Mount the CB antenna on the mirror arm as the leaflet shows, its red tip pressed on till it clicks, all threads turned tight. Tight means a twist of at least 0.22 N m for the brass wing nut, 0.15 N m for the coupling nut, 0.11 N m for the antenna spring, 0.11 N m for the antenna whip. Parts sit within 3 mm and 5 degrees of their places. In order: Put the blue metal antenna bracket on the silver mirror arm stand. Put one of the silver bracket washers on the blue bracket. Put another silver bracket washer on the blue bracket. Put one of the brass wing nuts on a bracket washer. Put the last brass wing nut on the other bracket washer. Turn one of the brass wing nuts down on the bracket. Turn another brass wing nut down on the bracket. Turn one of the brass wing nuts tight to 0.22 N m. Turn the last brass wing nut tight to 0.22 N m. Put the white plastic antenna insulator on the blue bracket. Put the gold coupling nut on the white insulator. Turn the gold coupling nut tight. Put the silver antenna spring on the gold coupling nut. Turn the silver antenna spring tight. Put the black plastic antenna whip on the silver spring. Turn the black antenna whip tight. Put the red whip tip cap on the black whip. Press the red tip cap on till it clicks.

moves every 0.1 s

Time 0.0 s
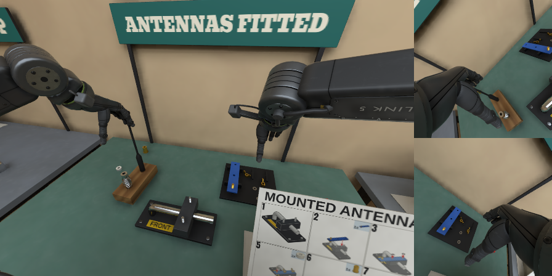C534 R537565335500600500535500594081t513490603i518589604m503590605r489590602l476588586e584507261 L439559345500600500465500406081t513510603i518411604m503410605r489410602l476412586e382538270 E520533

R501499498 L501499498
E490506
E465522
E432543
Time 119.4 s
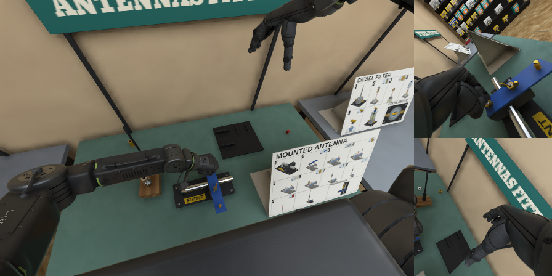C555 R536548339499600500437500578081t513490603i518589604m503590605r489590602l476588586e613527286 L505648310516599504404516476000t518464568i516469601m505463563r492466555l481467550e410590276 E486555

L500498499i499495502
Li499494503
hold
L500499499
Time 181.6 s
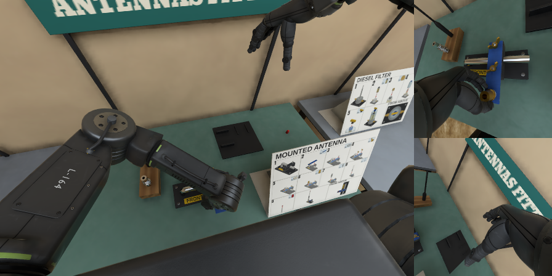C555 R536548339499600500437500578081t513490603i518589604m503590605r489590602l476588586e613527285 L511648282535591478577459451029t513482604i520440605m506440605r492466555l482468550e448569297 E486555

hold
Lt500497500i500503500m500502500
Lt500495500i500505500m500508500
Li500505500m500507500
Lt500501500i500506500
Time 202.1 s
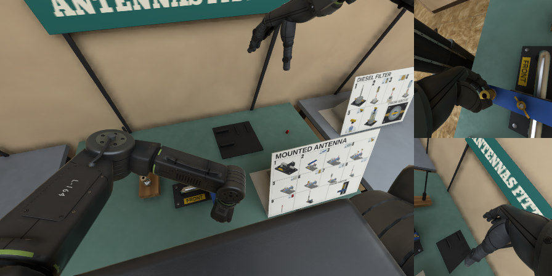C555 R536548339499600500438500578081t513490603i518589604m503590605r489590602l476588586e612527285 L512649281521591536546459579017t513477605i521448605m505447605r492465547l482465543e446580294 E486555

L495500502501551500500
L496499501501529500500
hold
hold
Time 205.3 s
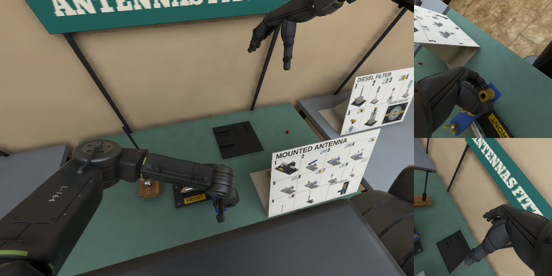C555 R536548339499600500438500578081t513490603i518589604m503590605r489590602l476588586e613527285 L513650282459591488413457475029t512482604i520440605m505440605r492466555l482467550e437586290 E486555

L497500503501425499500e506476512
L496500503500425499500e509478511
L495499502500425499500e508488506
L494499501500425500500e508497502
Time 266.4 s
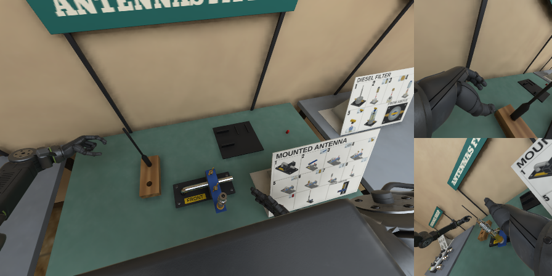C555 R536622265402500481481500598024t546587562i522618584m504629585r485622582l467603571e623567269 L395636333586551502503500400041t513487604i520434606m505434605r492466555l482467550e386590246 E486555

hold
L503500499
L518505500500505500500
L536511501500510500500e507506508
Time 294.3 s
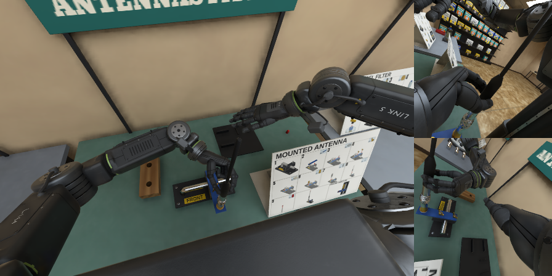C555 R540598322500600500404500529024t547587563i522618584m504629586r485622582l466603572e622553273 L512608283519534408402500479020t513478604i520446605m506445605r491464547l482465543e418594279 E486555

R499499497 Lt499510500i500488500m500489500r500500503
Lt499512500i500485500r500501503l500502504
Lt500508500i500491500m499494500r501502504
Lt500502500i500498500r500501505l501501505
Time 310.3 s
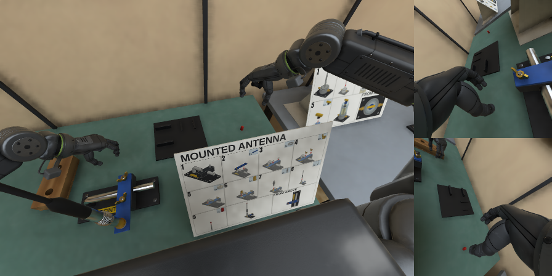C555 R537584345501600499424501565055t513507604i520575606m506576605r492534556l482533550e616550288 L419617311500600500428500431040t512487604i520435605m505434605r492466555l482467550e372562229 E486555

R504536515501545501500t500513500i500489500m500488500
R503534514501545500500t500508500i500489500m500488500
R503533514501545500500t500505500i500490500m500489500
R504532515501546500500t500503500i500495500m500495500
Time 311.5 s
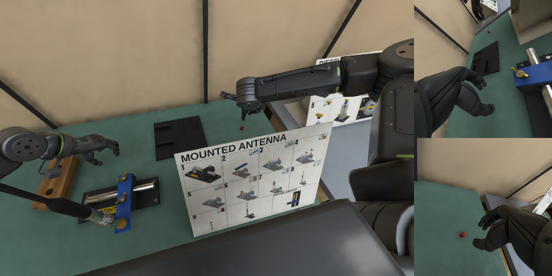C555 R540619359499600499562501578027t513520605i520559605m505559606r492534556l482533550e591542312 L419618311500600500428500431040t512487604i520435605m505434605r492466555l482467550e373562229 E486555

R506538513501545498500e441496528
R504541510501539499500e447508523
R503541507501532499500e458518517
R502531503501520499500
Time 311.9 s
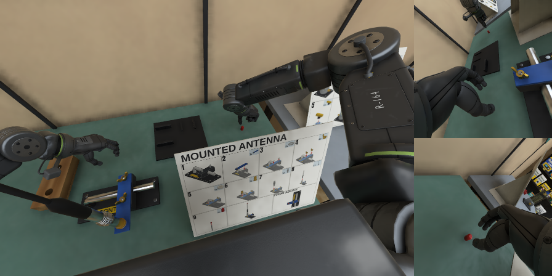C555 R542632363500600500589500545027t513520605i520559605m505559606r492534556l482533550e575543320 L419617311500600500428500431040t512487604i520435605m505434605r492466555l482467550e373562229 E486555

hold
R501506499500504500500
hold
hold
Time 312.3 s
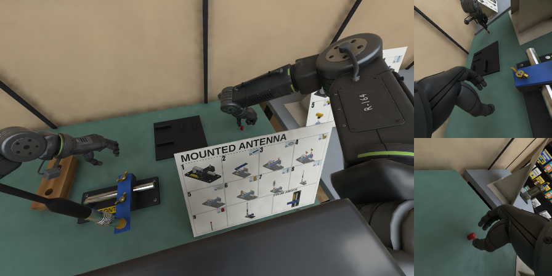C555 R542635363500600500592500540027t513520605i520559605m505559606r492534556l482533550e571546321 L419617311500600500428500431040t512487604i520435605m505434605r492466555l482467550e372562229 E486555

hold
R501505500
R501512501
R501516501
R501517500
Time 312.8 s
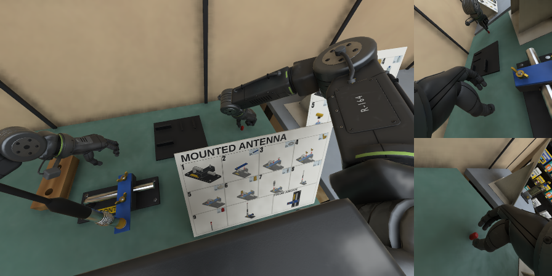C555 R542638363500600500592500540027t513520605i520559605m505559606r492534556l482533550e570548322 L419617311500600500428500431040t512487604i520435605m505434605r492466555l482467550e373562229 E486555

R501514499
R501510498
R501506499
hold
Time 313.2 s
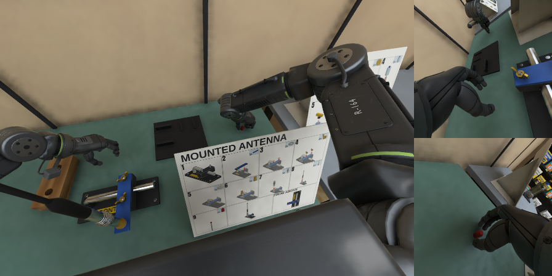C555 R542642363500600500592500540027t513520605i520559605m505559606r492534556l482533550e569550322 L419617311500600500428500431040t512487604i520435605m505434605r492466555l482467550e373562229 E486555

hold
hold
Rt500504500i500498500m500496500
Rt500506500i500496500m500494500
Ri500496500
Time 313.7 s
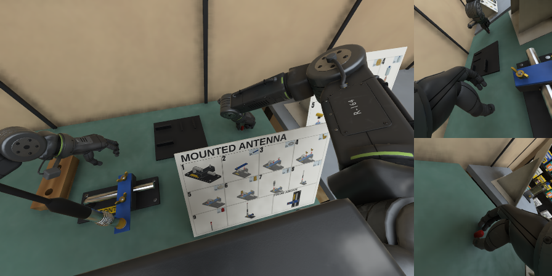C555 R542642363500600500592500540022t513522605i520558605m505556606r492534556l482533550e569551322 L419617311500600500428500431040t512487604i520435605m505434605r492466555l482467550e373562229 E486555

Rt500505500i500496500m500494499
Rt500505500i500496500m500494499
Ri500496500m500494500
Rt500505500i500496500m500495500
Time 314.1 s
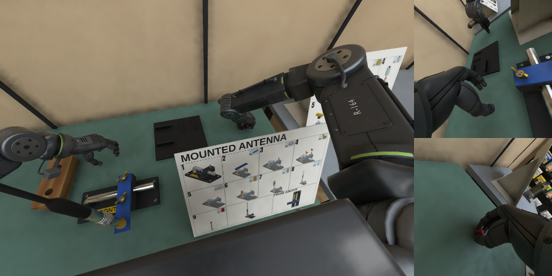C555 R542642363500600500592500540011t513528605i520553605m505550605r492534556l482533550e569551322 L419617311500600500428500431040t512487604i520435605m505434605r492466555l482467550e373562229 E486555

Rt499500500i500496500m500501500
Ri500495500m500501499
Ri500495500
Rt500503499i500499500m500499500
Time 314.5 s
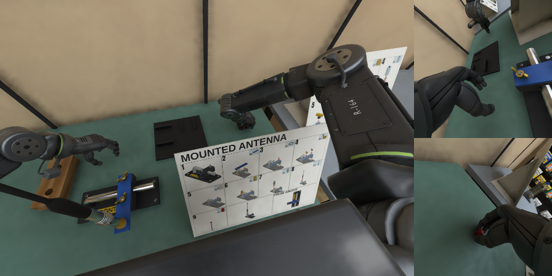C555 R542642363500600500592500540010t512527605i520548606m505550605r492534556l482533550e569551322 L419617311500600500428500431040t512487604i520435605m505434605r492466555l482467550e373562229 E486555

Rt501509498i499499499m500497499r500500499l500500499
Rt502510497i499499499m500496499r500500497l500500498
Rt501507498m500497499l501500498
Rt501507498i499496498m500496498l501500498
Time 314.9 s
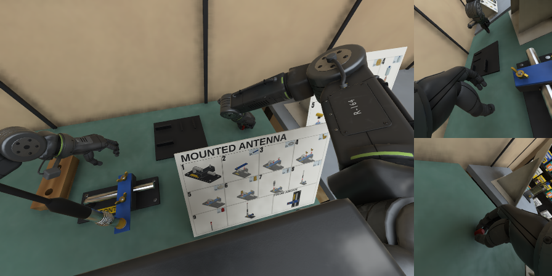C555 R542642363500600500592500540007t513530604i520550606m506550605r492534554l482533549e569551322 L419617311500600500428500431040t512487604i520435605m505434605r492466555l482467550e373562229 E486555

Rt501507498i499495498r500500498l501500498
Rt501508498m499495498r500500498
Rr500500498l500500498
Rr500500498l500500498
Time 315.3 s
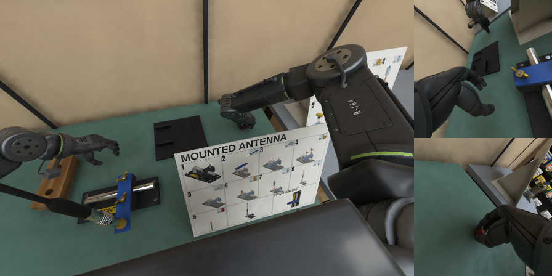C555 R542642363500600500592500540007t513530605i520549605m505549605r492534552l483533547e569551322 L419617311500600500428500431040t512487604i520435605m505434605r492466555l482467550e373562229 E486555

Rt501509497r500500498 E507499
Rr500500498l500501498 E529493
E562485
E596476
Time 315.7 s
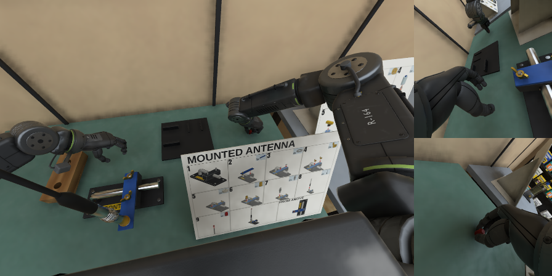C554 R555643358500600500595500531006t513530604i520549605m505549605r492533549l482534544e578551315 L427618318500600500421500438040t512487604i520435605m505434605r492466555l482467550e373563241 E492554

R500499499r500501498l500501499 E622469
E634466
E630467
E611472
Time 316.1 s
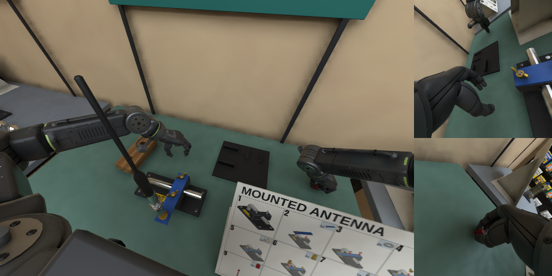C546 R611645312500600500598500478006t513530604i520549605m505549605r492534548l482535543e610554262 L482620341500600500401500486040t512487604i520435605m505434605r492466555l482467550e396565302 E522546

Rt500508498r499501499l500501499 E580480
hold
hold
hold
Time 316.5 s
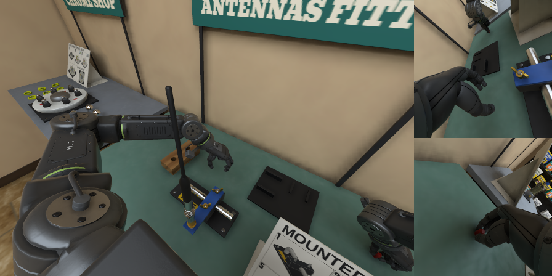C542 R630647278500600500588500453006t512530605i520549605m505549605r491535547l482535543e615555231 L512622342500600500401500513040t512487604i520435605m505434605r492466555l482467550e419567327 E538542

hold
hold
R500499499501499500500
hold
R499493499
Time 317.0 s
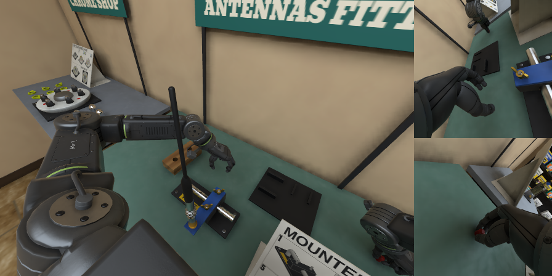C542 R630647277500600500588500453006t512530605i520549605m505549605r491535547l482536543e615555230 L513622342500600500401500514040t512487604i520435605m505434605r492466555l482467550e420567327 E538542

R497479500500497500500t500509497r500501500
R490463504500493500500e500470496
R481451509500488500500t501510497i499495498e496457500
R472445513500484500500t501511496i499494498m500495497e491449504
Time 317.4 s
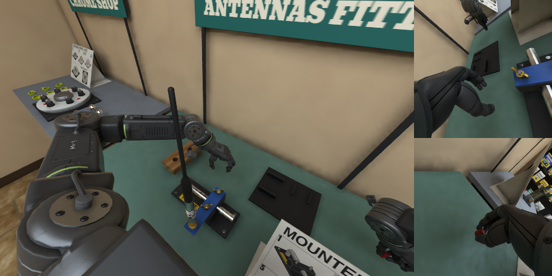C542 R627637279500600501591500459006t512530604i520549605m505549605r491536547l482536543e615548228 L513622342500600500401500514040t512487604i520435605m505434605r492466555l482467550e420567327 E538542

R465444516500481500500e486448508
R462444518499479500500m500495498e484451507
R460446519499478500500e479450508
R459447520499477500500e478454506
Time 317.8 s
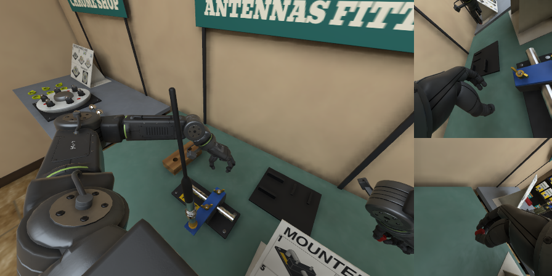C542 R616619284500600501598500480006t512530604i520549605m505549605r491536547l482536543e610531230 L513622342500600500401500514040t512487604i520435605m505434605r492466555l482467550e420567327 E538542

R458448520499477500500e479458503 L500499498
R458449519500476501500e478460501
R458450519500476501500e475459500
R459452517500476501500e476463498
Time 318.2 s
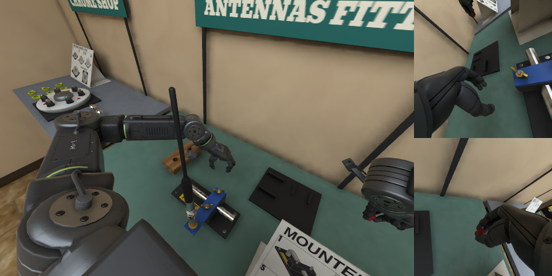C542 R602603291500600501600500507006t512530604i520549605m505549605r491536547l482536543e603517231 L513622341500600500401500514040t512487604i520435605m505434605r492466555l482467550e420567327 E538542

R459453516500476500500
R459454514500476500500
R458455512500475500500
R458456510500475501500
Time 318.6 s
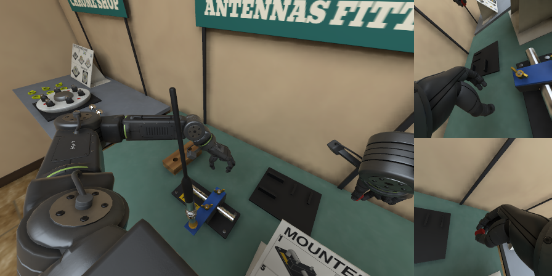C542 R589588297500600500594499534006t512530604i520549605m505549605r491536547l482536543e597507229 L513622341500600500401500514040t512487604i520435605m505434605r492466555l482467550e420567327 E538542

R458457509500475501500
R458458507500476501500e488483491
R457458506500476500500e488484491
R456459504500476500500e488486492
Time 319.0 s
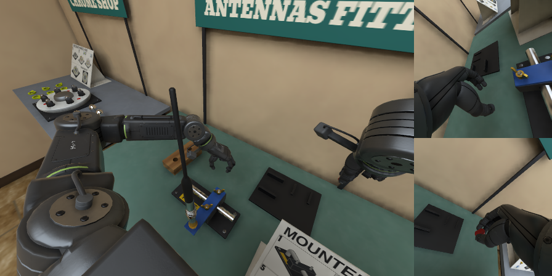C542 R575574300500600500581500558006t512530604i520549605m505549605r491536547l482536543e593502226 L513622341500600500401500514040t512487604i520435605m505434605r492466555l482467550e420567327 E538542

R456459503500476500500e491489492
R456460502500476501500e492490493
R456460501500476501500
R455460499500475501500
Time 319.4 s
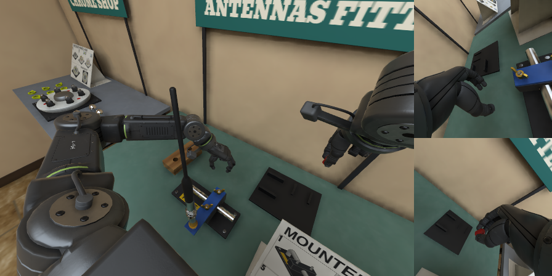C542 R560561302500600500563500578006t512530604i520549605m505549605r491536547l482536543e590498223 L513622341500600500401500514040t512487604i520435605m505434605r492466555l482467550e420567327 E538542

R454460498500475501500
R452460497500475501500
R452461496500476501500
R451461495500476501500
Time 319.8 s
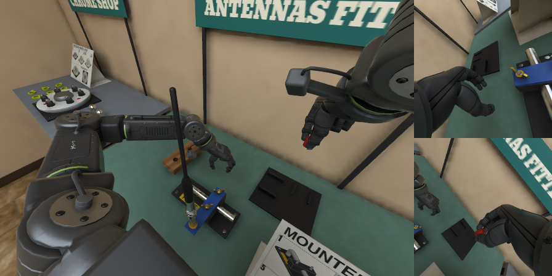C542 R545548301500600500538500592006t512530604i520549605m505549605r491536547l482536543e587496223 L513622341500600500401500514040t512487604i520435605m505434605r492466555l482467550e420567328 E538542

R450460494500476501500e487494506
R449460493500476501500e485493508
R447459492500476501500t502510497i499493498m500494497e482494510
R446459491500476501500e481495513
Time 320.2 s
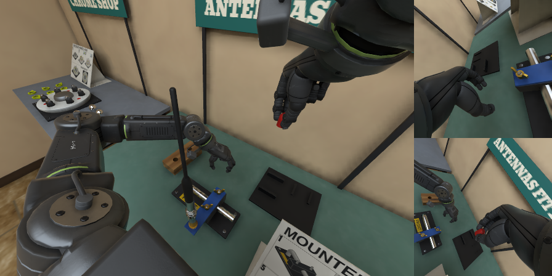C542 R528535300500600500512500599006t512530604i520549605m505549605r491536547l482536543e582493225 L514622341500600500401500514040t512487604i520435605m505434605r492466555l482467550e420567327 E538542

R445459491500476501500e476492511
R444460491500477500500e470489509
R443461491501477501500e466489511
R442463491501479501500
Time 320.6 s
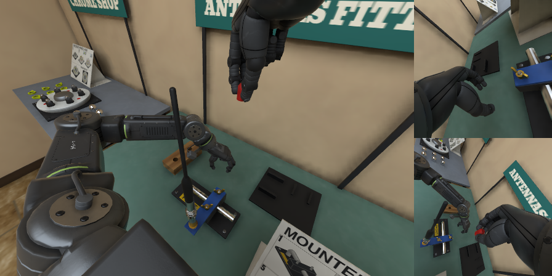C542 R510522297501600500486500599006t512530604i520548605m505548604r491536547l482536543e573490228 L514622341500600500401500514040t512487604i520435605m505434605r492466555l482467550e420567327 E538542

R442467490500480501500
R449478491500483501500
R462495493500488501500
R477506495500493501500
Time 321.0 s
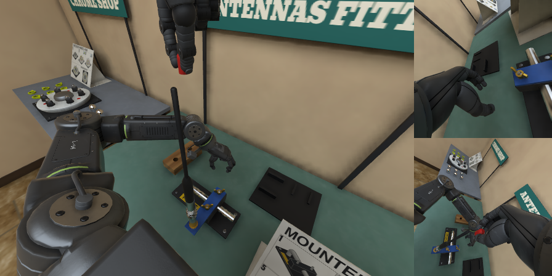C542 R493513295500600500466500594006t512530604i520548605m505548604r491536547l482536543e563489234 L514622341500600500401500514040t512487604i520435605m505434605r492466555l482467550e421567328 E538542

R490508497
hold
hold
hold
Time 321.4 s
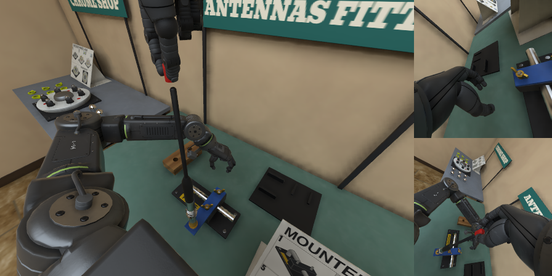C542 R490516295500600500463500593006t512530604i520548605m505548604r491536547l482536543e562489235 L514622341500600500401500514040t512487604i520435605m505434605r492466555l482467550e421567328 E538542

hold
R500503497
R501505497
R501505497
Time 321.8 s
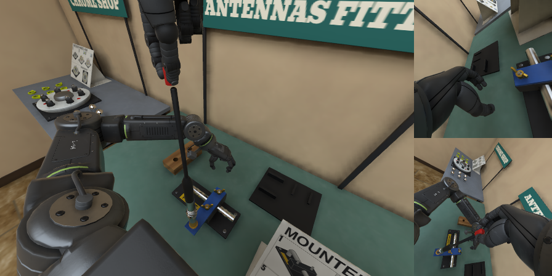C542 R490517295500600500464500593006t512530604i520548605m505548604r491536547l482536543e562489235 L514622341500600500401500514040t512487604i520435605m505434605r492466555l482467550e421567327 E538542

R501504497
R501503498
R501504498
R500505498
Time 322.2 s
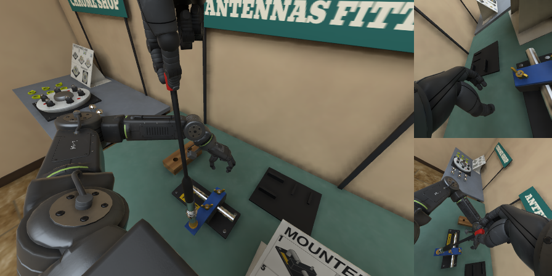C542 R490518295500600500464500593006t512530604i520548605m505548604r491536547l482536543e563490235 L514622341500600500401500514040t512487604i520435605m505434605r492466555l482467550e421567328 E538542

R500506498
R500506498
R500506498
hold
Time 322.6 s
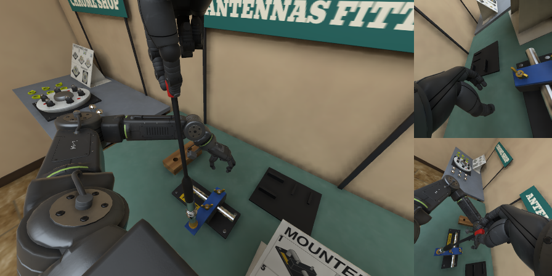C542 R490520295500600500464500593006t512530604i520548605m505548604r491536547l482536543e563490235 L514622341500600500401500514040t512487604i520435605m505434605r492466555l482467550e421567328 E538542

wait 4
R501500498
R501500497e499498497
hold
hold
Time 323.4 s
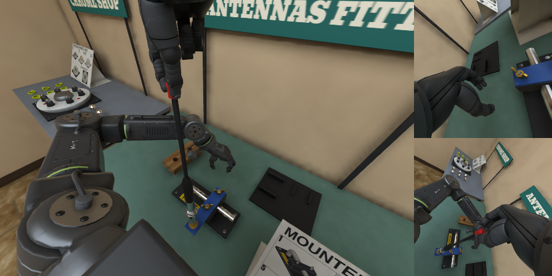C542 R490520294500600500464500593006t512530604i520548605m505548604r491536547l482536543e563489234 L514622341500600500401500514040t512487604i520435605m505434605r492466555l482467550e421567327 E538542

hold
hold
Rt501508498i499495498m500497499
Rt500503499i500498499m500499499
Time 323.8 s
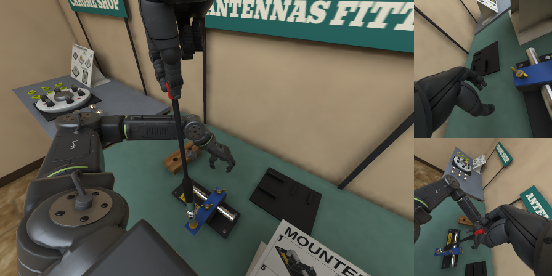C542 R490520294500600500464500593006t512529605i520548605m505548604r491536547l482536543e563489234 L514622341500600500401500514040t512487604i520435605m505434605r492466555l482467550e421567328 E538542

Rt500499500i500501500m500501500
Rt500499500i500502500m500501500
Rt500498500i500502500m500502500
Rt500498500i500503500m500503500
Rt500494500i500506500m500506500r500499501l500499501
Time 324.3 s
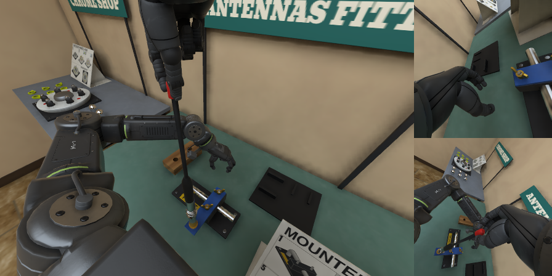C542 R490521294500600500464500593011t512527605i520551605m505551604r491536547l482536543e563489234 L514622341500600500401500514040t512487604i520435605m505434605r492466555l482467550e421567327 E538542

Rt501492500i500509501m500509501l501498502
Rr500498505l501497504
Ri500504500r500499504l501499504
Rl500499503
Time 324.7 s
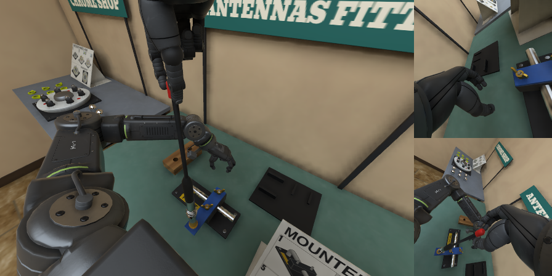C542 R490521294500600500464500593027t513520605i520559606m505559605r492534551l482533546e563489234 L514622341500600500401500514040t512487604i520435605m505434605r492466555l482467550e421567328 E538542

Rt500499500r500501503l500499502
Rr500501503l500500501
R500500498501499500500l500500501
Rr500500502l500500501
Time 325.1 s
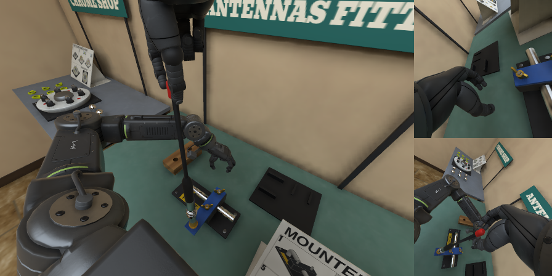C542 R490521294500600500463500593028t513519605i520559605m505559605r492535554l482533548e564489234 L514622341500600500401500514040t512487604i520435605m505434605r492466555l482467550e421567328 E538542

Rl500500501
R501498498500500500500r500499501l501500501
R501490498l501500501
R501483498
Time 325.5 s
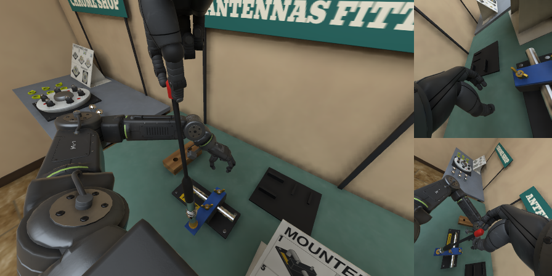C542 R490519294500600500463500593028t513519605i520559605m505559605r492534555l482532549e564489234 L514622341500600500401500514040t512487604i520435605m505434605r492466555l482467550e421567327 E538542

R500481498504500501500
R501484497508500503500
R502487497512500504500
R502489496513501505500
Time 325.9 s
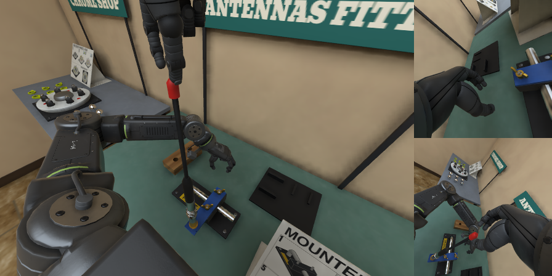C542 R491514294497600509463491592028t513519605i520559605m505560605r492534555l482532550e565489232 L514622341500600500401500514040t512487604i520435605m505434605r492466555l482467550e421567327 E538542

R502492497
R501496497505500502500
hold
hold
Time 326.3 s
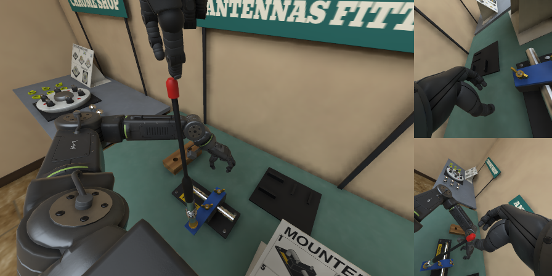C542 R491513295495599515464484592028t513519605i520559605m505560605r492534555l482532550e566488229 L514622341500600500401500514040t512487604i520435605m505434605r492466555l482467550e421567328 E538542

hold
hold
Rt504502500i500504500m501501500
Rt523512498i501520500m501510502r500499504l500500501
Rt540529488i502539493m500536501r499507529l499501512
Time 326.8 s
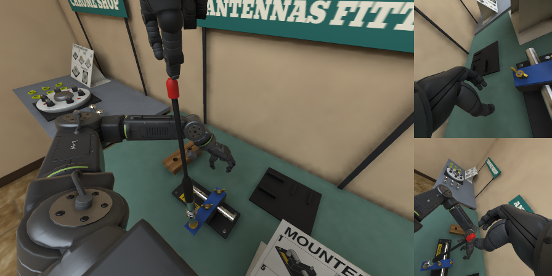C542 R491513294495599515464484592029t519521605i521565606m505562606r492534556l482532550e567488229 L514622341500600500401500514040t512487604i520435605m505434605r492466555l482467550e421567328 E538542

Rt540545474i502548484m499553492r495543545l493518534
Rt520552463i501538481m498551484r494579529l486553532
Rt498544466i500521486m498536480r495581499l483566512
R500499498t488527479i500509492r497552481l488551493
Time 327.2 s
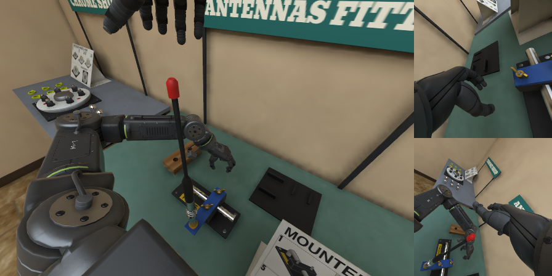C542 R491513294495599515464484592030t558575571i522614588m504620594r486602597l470576588e567488229 L514622341500600500401500514040t512487604i520435605m505434605r492466555l482467550e421567328 E538542

Rt494510492i499500500m500506494r499519485l496518492
Rt496497503i494482513m499482512r500498502l499504497
Rt495483510i492453522m500439515r502459518l502484509
Rt485471511i493435517m501416487r505423502l509454505
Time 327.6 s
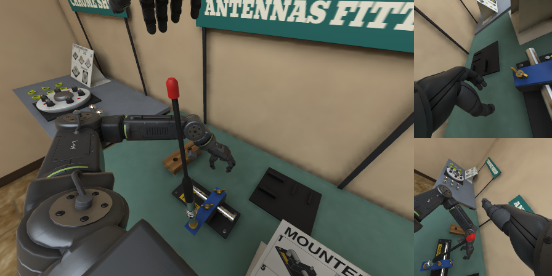C542 R491513294495599515464484592009t548581568i517599599m503605602r486611592l466594580e566488229 L514622341500600500401500514040t512487604i520435605m505434605r492466555l482467550e421567328 E538542

Rt476462503i497445507m502431463r506423470l514438481
Rt475467495m502467460r504452458l512453468
Rt483480495i501489498r502486470l507481468
Rt490489496i500496499m500499493l503498484
